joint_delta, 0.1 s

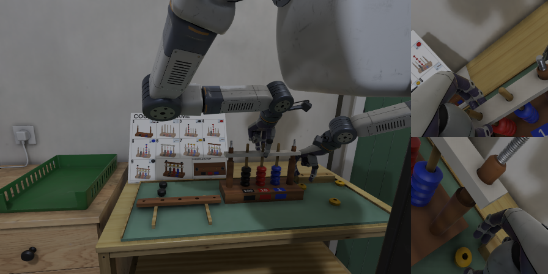R joints 39 50 -81 102 20 -39 51, 477 -182 66, 0 -1 -100, 90 43 0, 45, tips 15 17 124, 24 77 125, 6 77 125, -10 40 66, -22 39 59. L joints 49 22 -86 111 14 -90 86, 453 -4 173, 0 -1 -100, -100 0 0, 27, tips 14 -26 124, 23 -68 125, 6 -68 125, -10 -43 55, -22 -42 51. Torso joints 877. Base. Camera -254 295 411, 96 -13 -25, -13 -99 2

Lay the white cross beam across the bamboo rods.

R500500500500500500500501t500500500i500501500r500500499l500500500 L486499490480482523505486t500494499i500503499m500502499r500500500l501500500 B500500500
